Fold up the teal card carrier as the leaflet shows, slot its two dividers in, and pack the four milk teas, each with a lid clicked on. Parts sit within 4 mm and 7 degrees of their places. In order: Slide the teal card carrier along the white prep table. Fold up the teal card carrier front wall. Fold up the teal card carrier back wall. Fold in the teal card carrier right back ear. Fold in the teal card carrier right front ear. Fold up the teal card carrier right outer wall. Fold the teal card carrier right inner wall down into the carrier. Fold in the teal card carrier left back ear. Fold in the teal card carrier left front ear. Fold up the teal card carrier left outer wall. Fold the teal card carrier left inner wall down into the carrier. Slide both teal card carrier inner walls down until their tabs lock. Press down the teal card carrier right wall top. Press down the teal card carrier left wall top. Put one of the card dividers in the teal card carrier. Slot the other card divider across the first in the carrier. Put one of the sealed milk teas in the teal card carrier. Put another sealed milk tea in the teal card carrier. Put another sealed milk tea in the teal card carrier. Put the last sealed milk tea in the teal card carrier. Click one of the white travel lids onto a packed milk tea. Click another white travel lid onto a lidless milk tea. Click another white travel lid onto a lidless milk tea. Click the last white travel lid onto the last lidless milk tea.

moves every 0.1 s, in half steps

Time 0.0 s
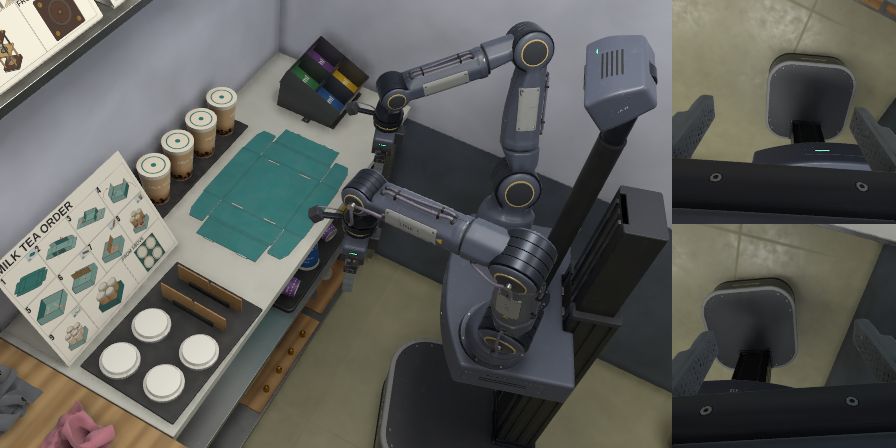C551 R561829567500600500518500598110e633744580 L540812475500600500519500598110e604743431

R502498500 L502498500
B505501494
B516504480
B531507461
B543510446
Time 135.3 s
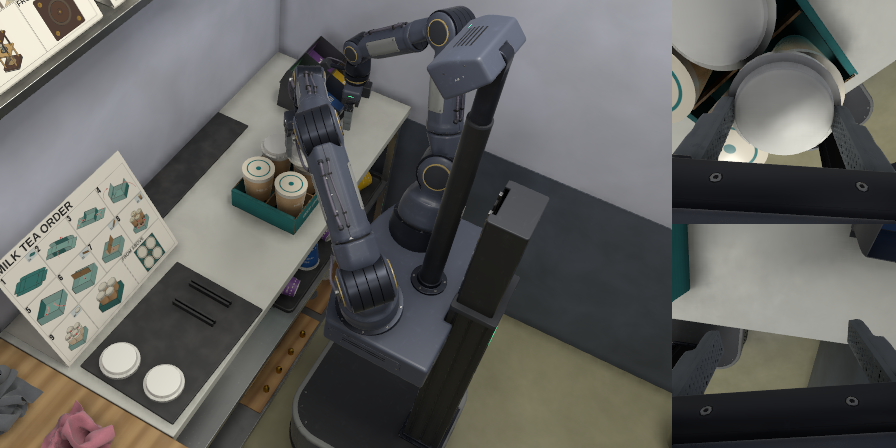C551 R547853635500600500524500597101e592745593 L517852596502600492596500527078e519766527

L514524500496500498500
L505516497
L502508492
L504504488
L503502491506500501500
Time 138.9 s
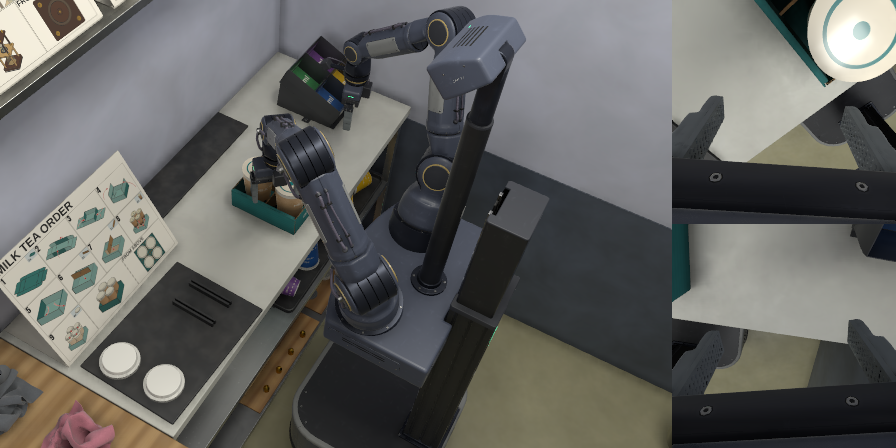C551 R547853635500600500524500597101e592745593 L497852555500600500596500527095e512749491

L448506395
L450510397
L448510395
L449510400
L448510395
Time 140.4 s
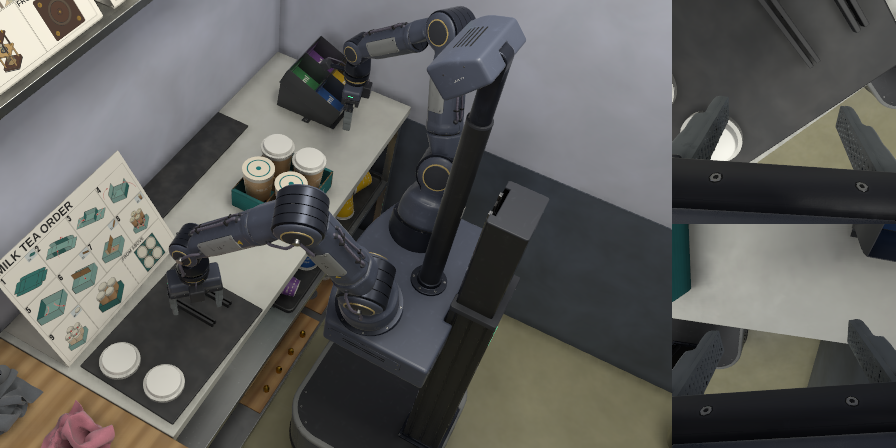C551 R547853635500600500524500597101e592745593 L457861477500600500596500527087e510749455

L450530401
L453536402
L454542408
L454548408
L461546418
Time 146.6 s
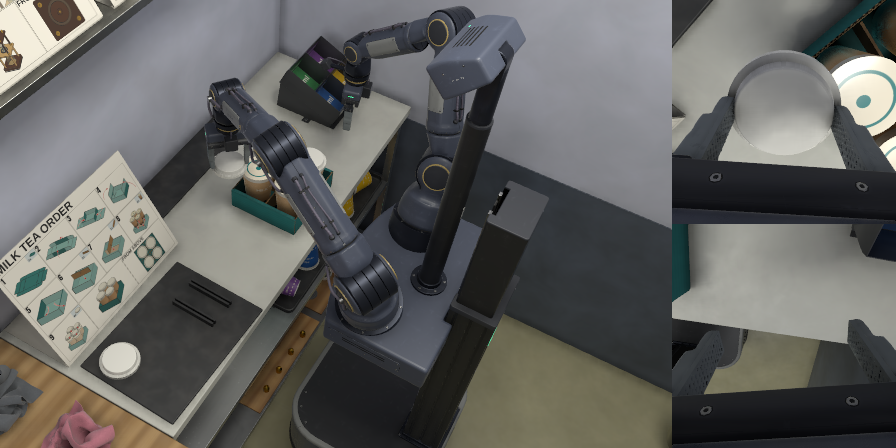C551 R547853635500600500524500597101e592745592 L466851581500600500596500527078e500768514

L525500505496500498500
L552502514492498498500
L576502522489500498500
L584504522489500498500
L567514518491500497500
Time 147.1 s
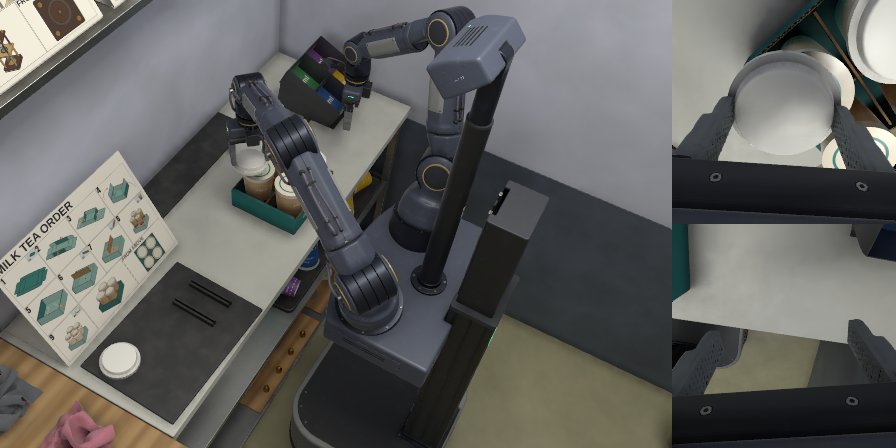C551 R547853635500600500524500597101e592745592 L480852585501600493596501527078e505768519

L540524510492500495500
L516526502
L505518497
L503508491
L504502488501500502500
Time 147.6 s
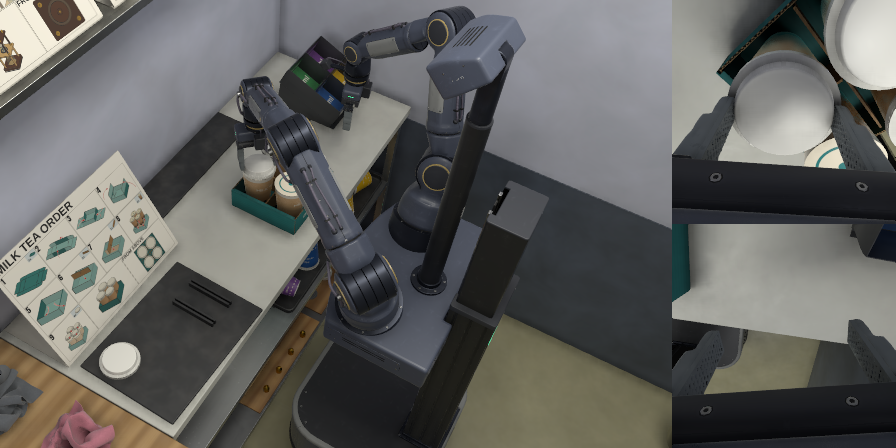C551 R547853635500600500524500597101e592745592 L485857586503599490596500527078e506770522

L502502492507500503500
L501504494509500503500
L501504494512500504500
L501504497512500504500
L499504498508500502500
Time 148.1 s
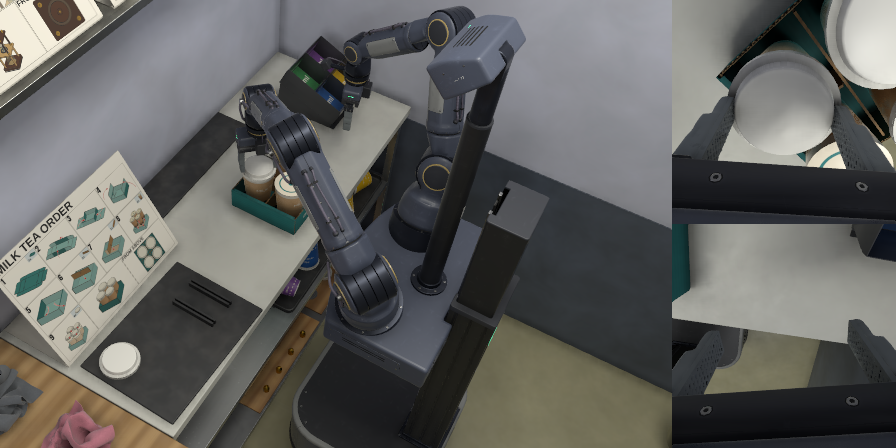C551 R547853635500600500524500597101e592745592 L485858585500600499596500527078e506766518

L500506500
L500510500
L501514497
L501520497
L501524497
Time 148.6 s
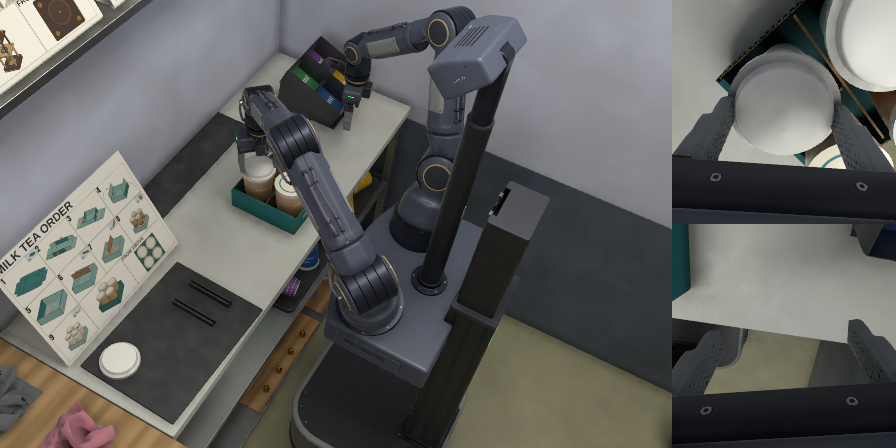C551 R547853635500600500524500597101e592745593 L485858586500600500596500527078e506766518

L501524497
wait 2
L501512497500500500510
L501502497500500500517
L501500497
hold
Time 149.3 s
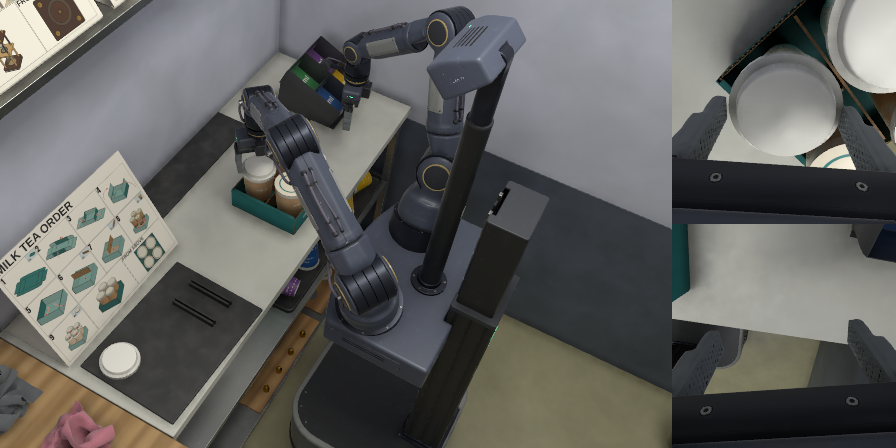C551 R547853635500600500524500597101e592745593 L485859586500600500596500527095e506766518

hold
L502492496
L497468492
L491448482
L476456451
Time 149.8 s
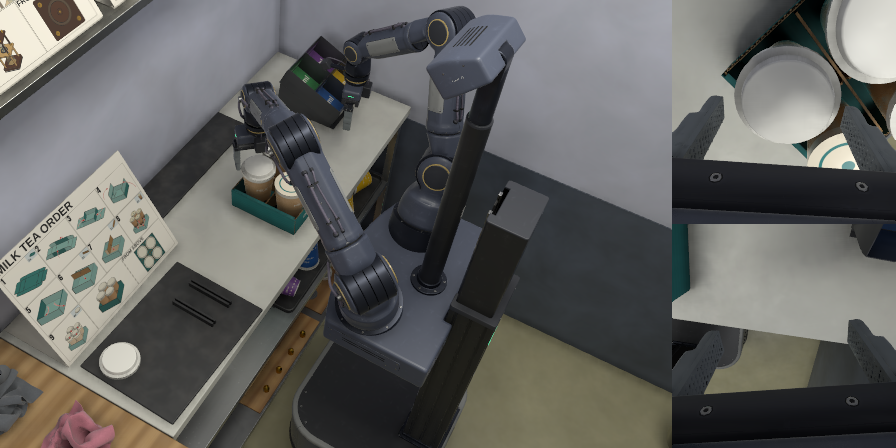C551 R547853635500600500524500597101e592745592 L484853585500600500596500527095e507764515

L458482417
L445500397
L445504397500500500492
L447506396
L447508396
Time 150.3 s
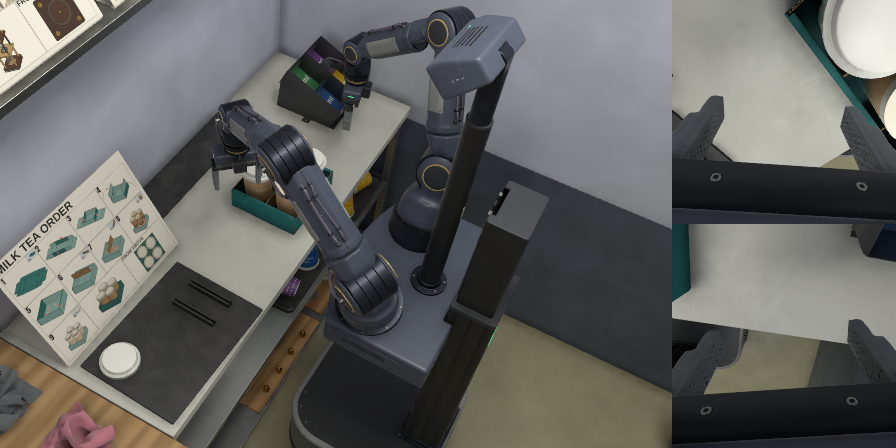C551 R547853635500600500524500597101e592745593 L473852564500600500596500527095e502757498

L446510395
L448510398
L449510400
L447510396
L445510397
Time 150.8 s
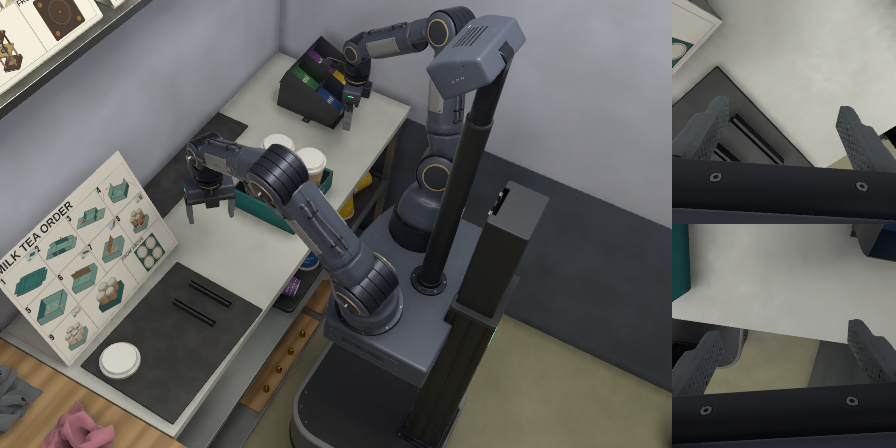C551 R547853635500600500524500597101e592745593 L457855535500600500596500527087e499755483

L447510401
L449510400
L448510398
L447508401
L447508401
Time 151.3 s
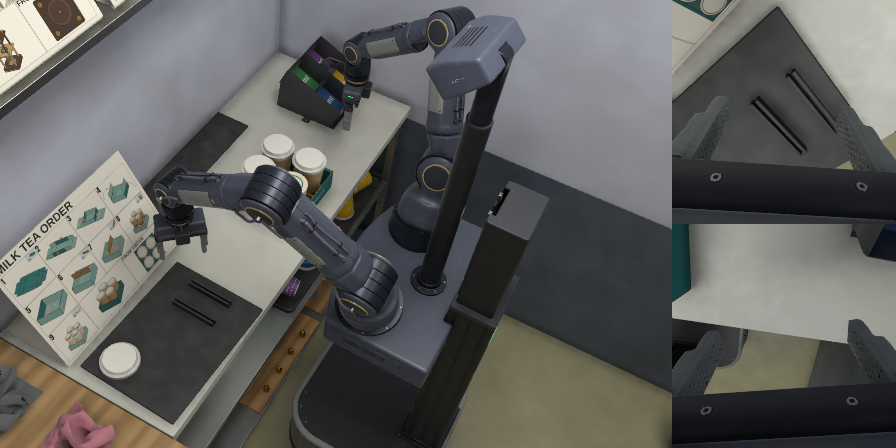C551 R547853635500600500524500597101e592745593 L445858512500600500596500527087e497756471

L447510396
L448514398
L446518399
L448522402
L450528401
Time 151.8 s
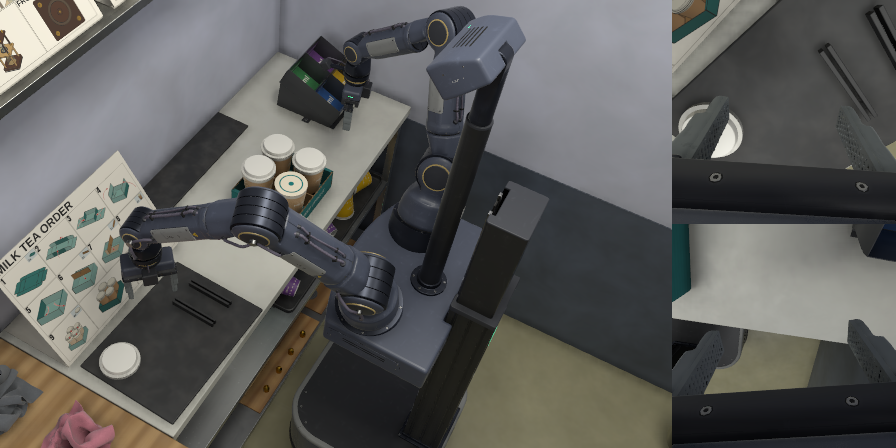C551 R547853635500600500524500597101e592745593 L430861487500600500596500527087e492761462

L452534405
L451542406
L454548411
L459546422
L466538434
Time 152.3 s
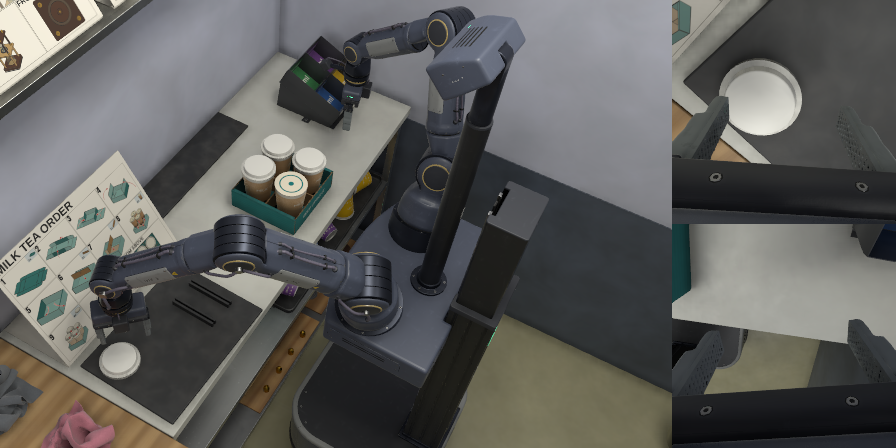C551 R547853635500600500524500597101e592745593 L418872463500600500596499527087e483773455

L480522463
L496506486
hold
hold
hold
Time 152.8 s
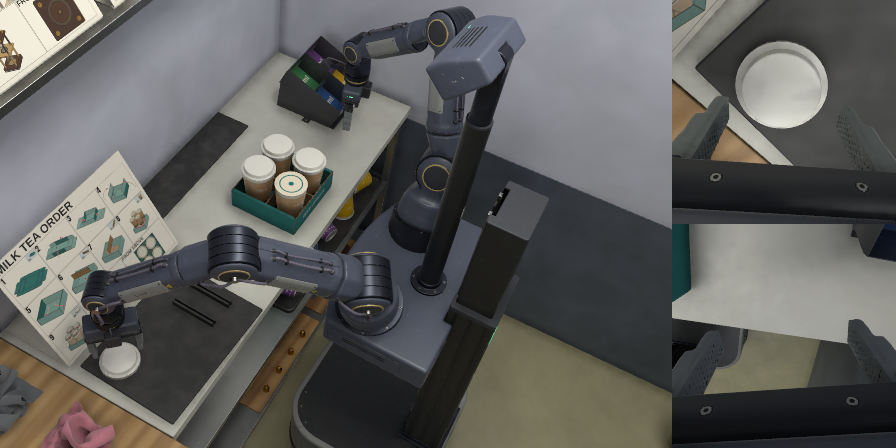C551 R547853635500600500524500597101e592745593 L414876456500600500596500527087e481776453

hold
L501498502
L502498503
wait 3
L499518498
L498538497
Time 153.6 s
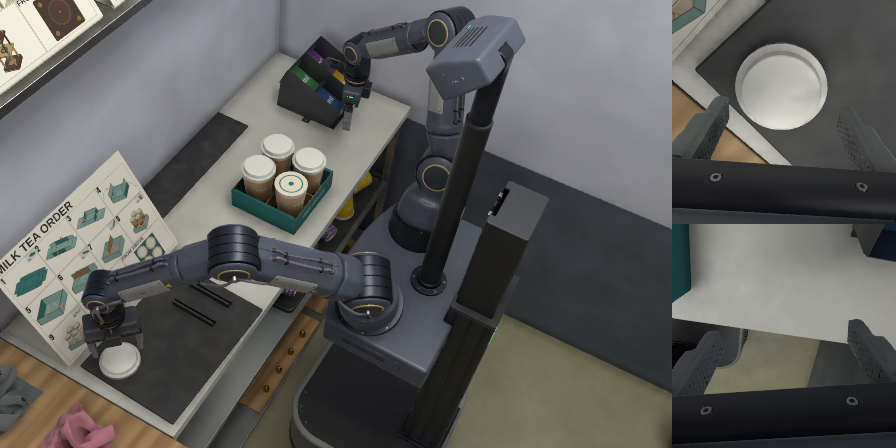C551 R547853635500600500524500597101e592745593 L414877456500600500596500527087e480776453

L501552497
L502546499498500501500
L503530501
hold
L502502499
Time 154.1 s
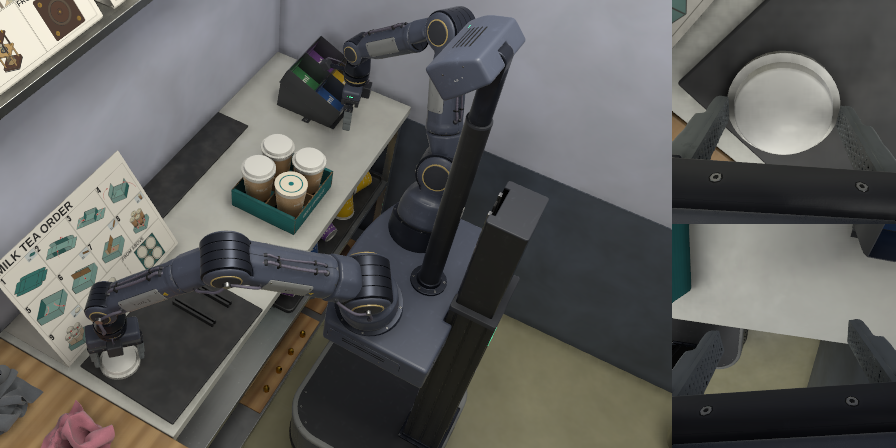C551 R547853635500600500524500597101e592745593 L413886456500600499596500527087e477781453

hold
L503500501500500500484
L503498501
hold
hold
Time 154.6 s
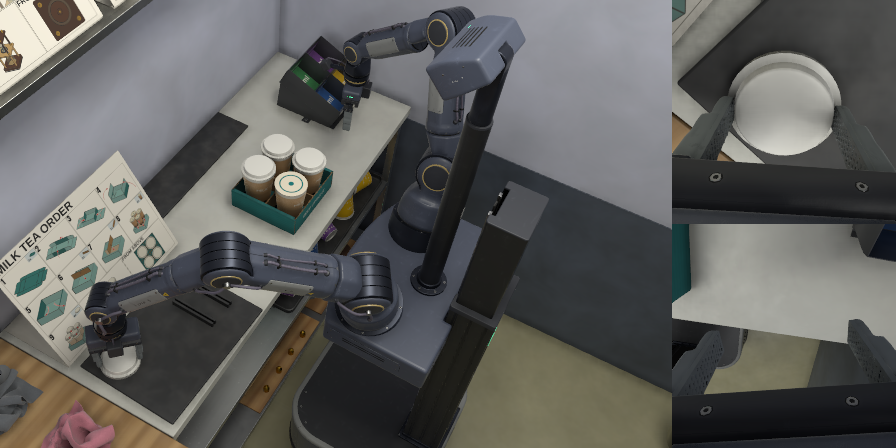C551 R547853635500600500524500597101e592745593 L414887456500600499596500527079e477782453

hold
hold
L502482503
L504452507500500500490
L515424519
L528410539
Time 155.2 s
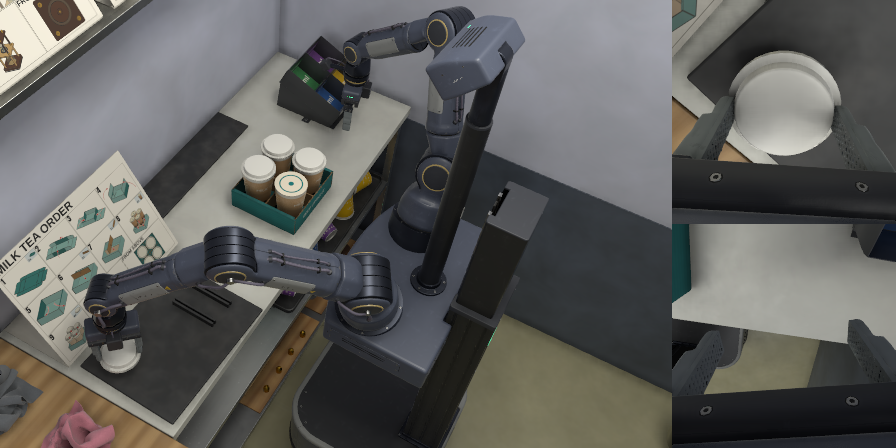C551 R546853635500600500524500597101e592745593 L414881457500600499596500527078e480776454

L541410559
L548414569
L552418576
L551430579
L556442585
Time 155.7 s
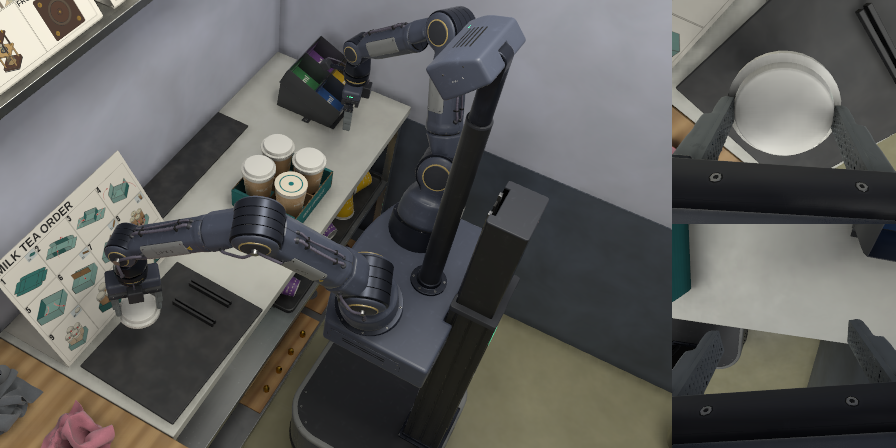C551 R547853635500600500524500597101e592745593 L426857475499600499596501527078e493760459

L561456589
L566470598
L567484599
L565496596
L565500596
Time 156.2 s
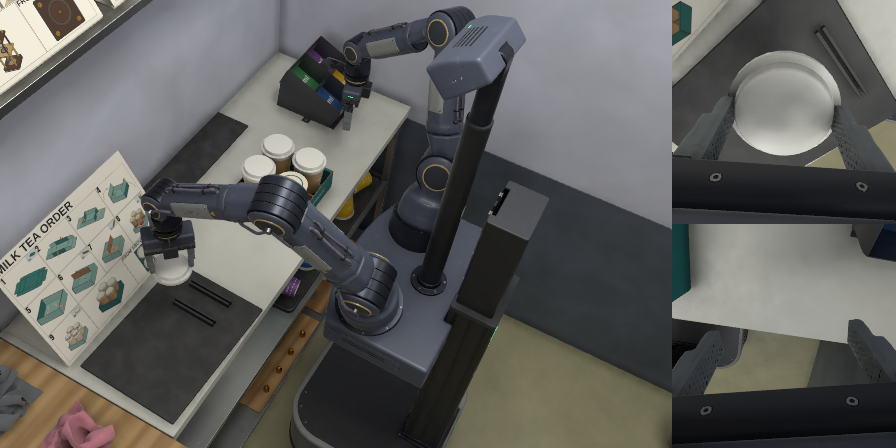C551 R547853635500600500524500597101e592745593 L442851500500600499596501527078e501753465

L565500601
L565498601
L567498599
L567500599
L568500601
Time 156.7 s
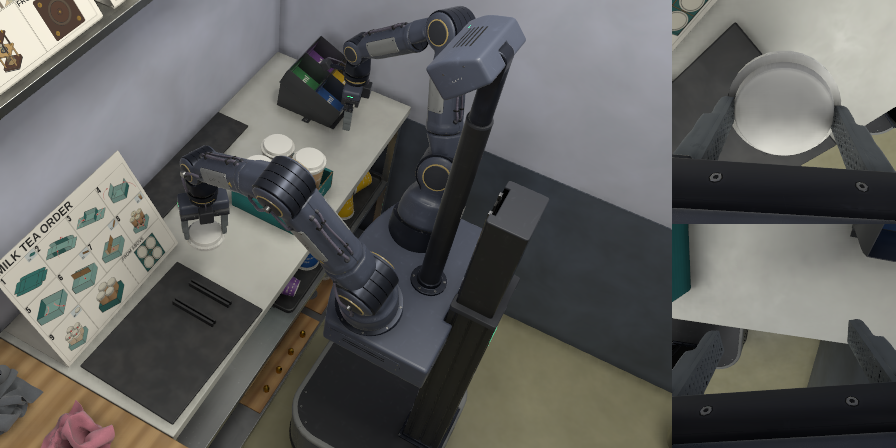C551 R547853635500600500524500597101e592745593 L459851525500600499596501527078e503752475

L566500598
L566500598
L565500596
L565498596
L564498599
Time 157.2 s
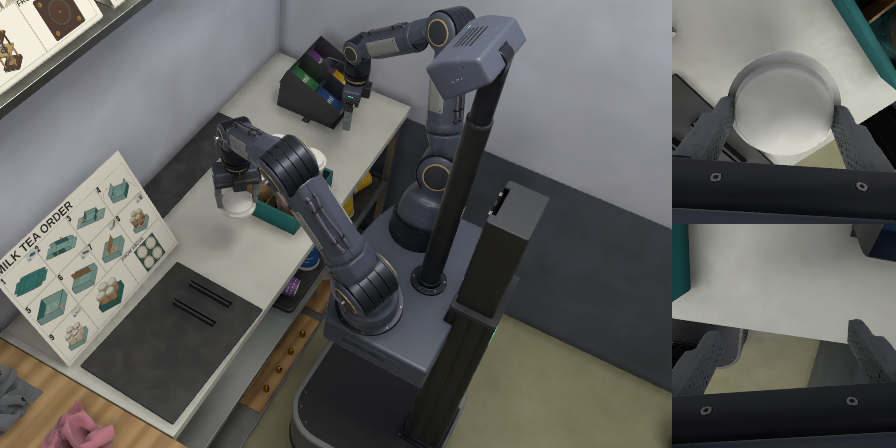C551 R547853635500600500524500597101e592745593 L476851551500600499596500527078e504753490

L561500594
L558500586
L545498562
L521498529
hold
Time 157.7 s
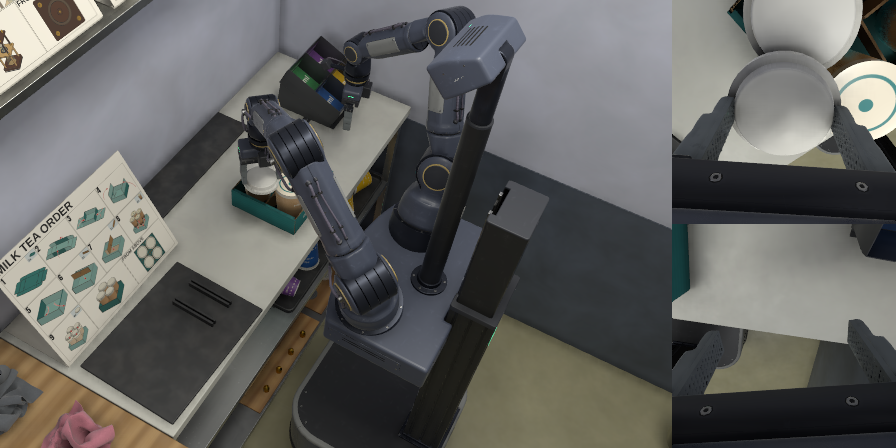C551 R547853635500600500524500597101e592745592 L488851569500600499596501527078e507756503

hold
hold
hold
hold
L501500494
hold
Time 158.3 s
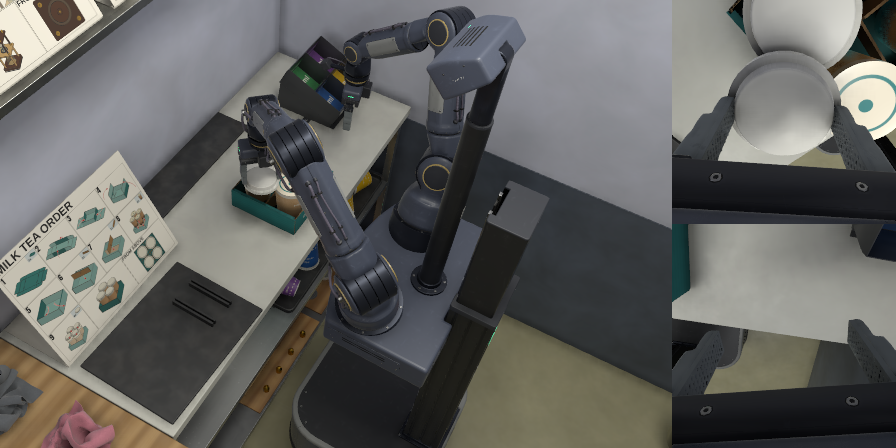C551 R547853635500600500524500597101e592745593 L488852569500600499596500527078e507756503

hold
hold
L527498504497500499500
L554498513494500499500
L581498521491500497500
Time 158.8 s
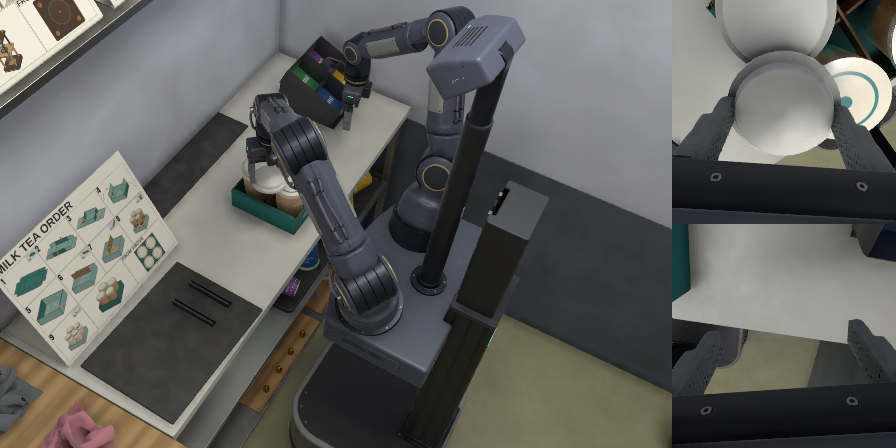C551 R547853635500600500524500597101e592745593 L495852571500600497596501527078e509756505

L585500521491500497500
L568512516491500497500
L539524508493500497500
L517524504496500498500
L506516498
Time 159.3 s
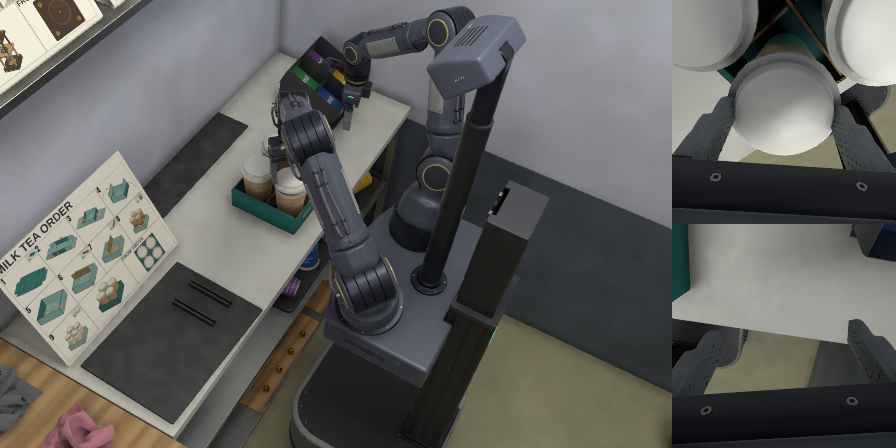C551 R547853635500600500524500597101e592745593 L507856574503599490596500527078e513758512

L503506493
L502504489
L502502489506500501500
L502504492511500502500
L501502494512500504500
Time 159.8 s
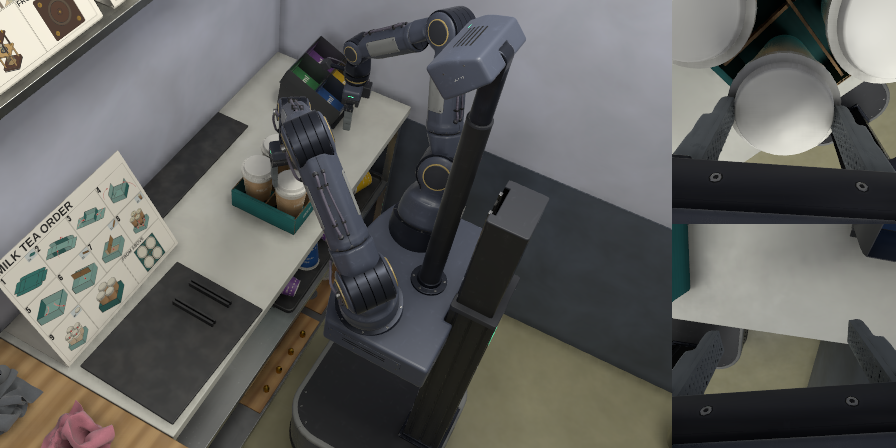C551 R547853635500600500524500597101e592745593 L507857573502600495596500527078e513756510

L501504497512500504500
L500506500508500502500
L498508501
L500508500
L501512497
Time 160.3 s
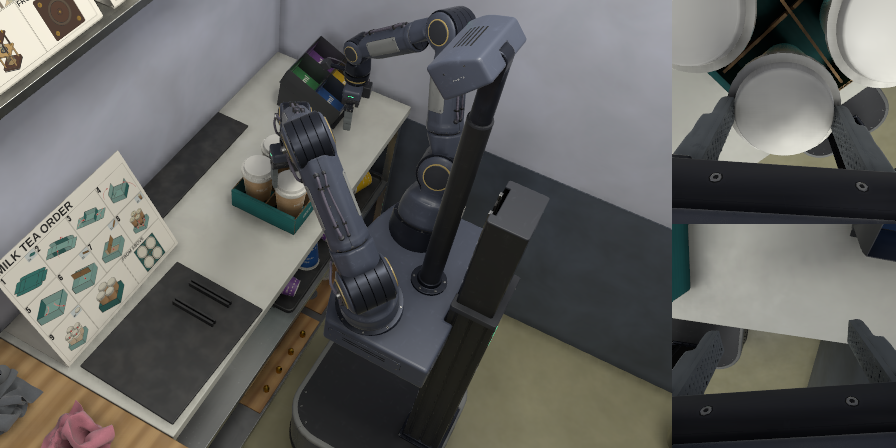C551 R547853635500600500524500597101e592745593 L507858574500600500596500527078e513755509

L501518497
L501522497500500500500
L501524497
hold
hold
L499510496500500500510
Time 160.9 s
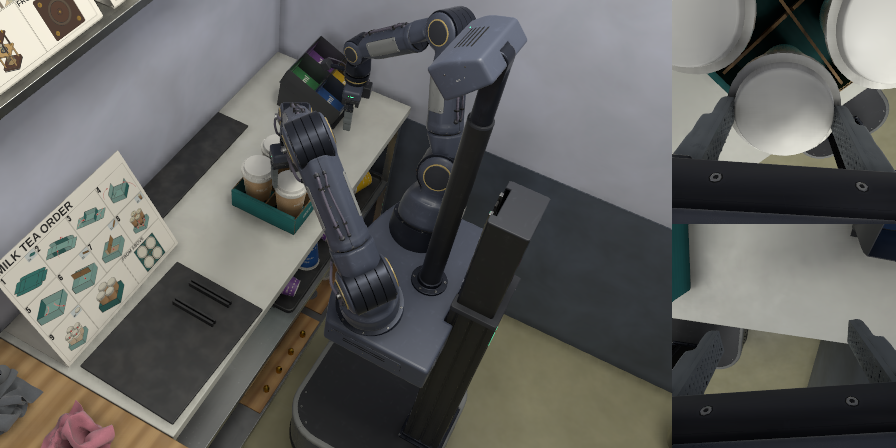C551 R547853635500600500524500597101e591745593 L507858574500600500596500527078e513756509

L499500496500500500517
L501498497
hold
L501498497
L501494497
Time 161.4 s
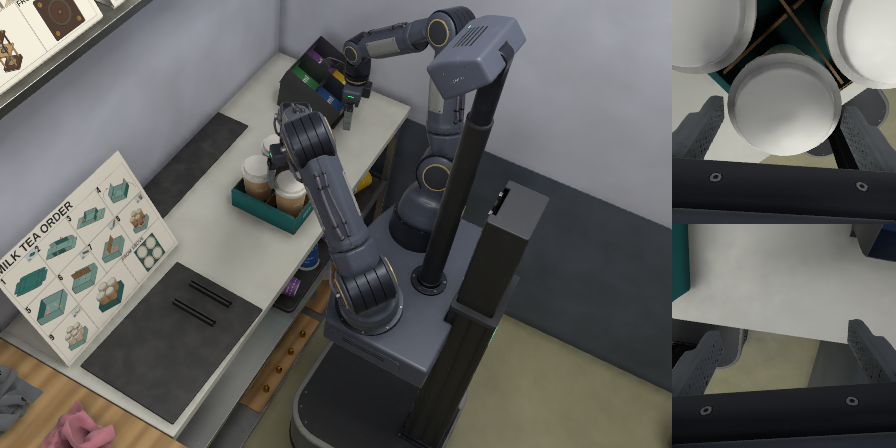C551 R547853635500600500524500597101e592745593 L507859574500600500596500527095e513756509

L499474496
L495452492
L476444468
L457452442
L444462424
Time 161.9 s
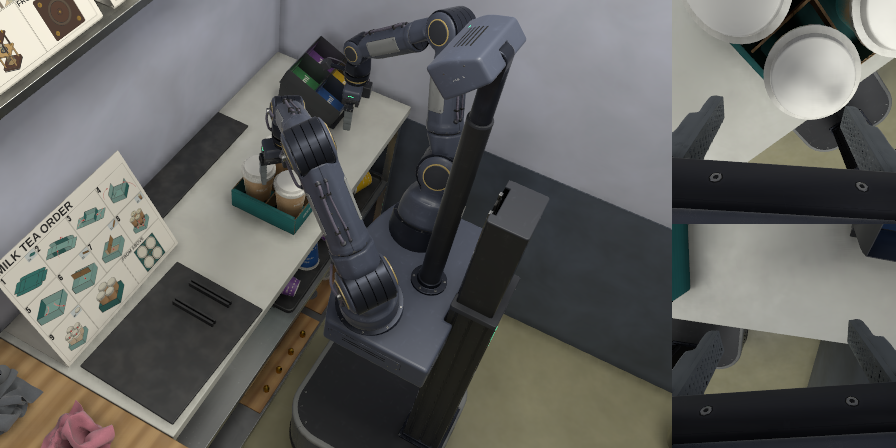C551 R547853635500600500524500597101e592745593 L502849568500600500596500527095e513751500

L441470421
L440472422
L441474421
L440474419
L441474421
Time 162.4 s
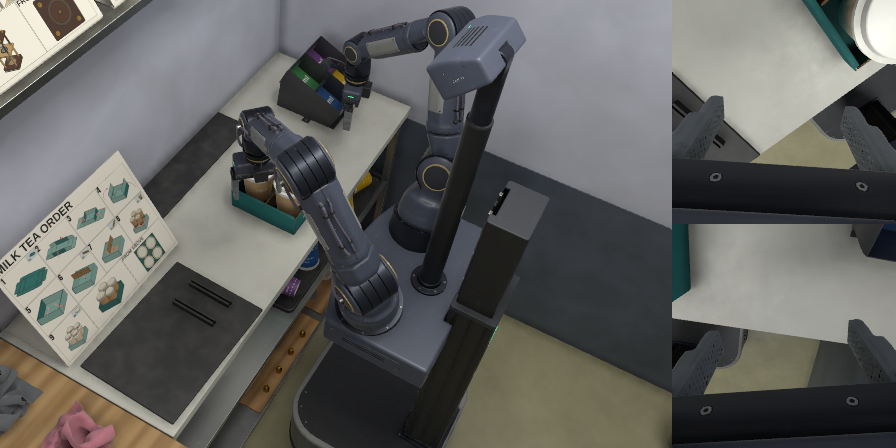C551 R547853635500600500524500597101e592745593 L485841546500600501596500527095e512747482

L448474431
L457480442
L475488466
hold
hold
